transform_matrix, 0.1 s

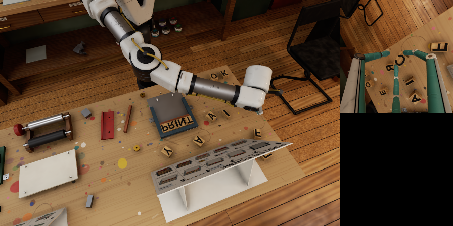R 673 74 70, -3 42 -91, 6 -90 -42, 46, tips 0 -29 199, 26 15 200, -26 15 200. Base. Camera 821 -553 839, -41 36 -84, 70 72 -3
matrix: 0.998 0.057 -0.027 0.673 0.063 -0.905 0.422 0.074 -0.001 -0.422 -0.906 0.070; gripper: 0.046; thumb: 0.000 -0.029 0.199; index: 0.026 0.015 0.200; middle: -0.026 0.015 0.200
base: 0.000 0.000 0.000

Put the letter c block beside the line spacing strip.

matrix: 1.000 0.000 -0.002 0.639 0.001 -0.910 0.415 0.035 -0.002 -0.415 -0.910 0.070; gripper: 0.032; index: 0.022 0.014 0.199; middle: -0.022 0.014 0.199
